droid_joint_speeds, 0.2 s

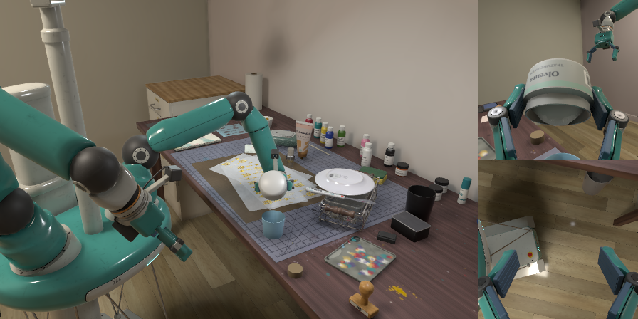R joints -11 14 110 12 48 -75, 452 -75 992, 11 50 -86, 98 -21 0, 95. L joints 49 49 98 70 107 16, 453 324 940, 40 -84 38, -88 -47 -11, 74. Torso joints 478. Camera 910 -496 1443, -52 75 -41, 82 57 -1

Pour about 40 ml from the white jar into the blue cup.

[0.00, 0.00, 0.00, 0.00, 0.00, 0.00, 0.01, 0.00, -0.01, 0.00, 0.02, -0.01, 0.06, 0.33, 0.000]
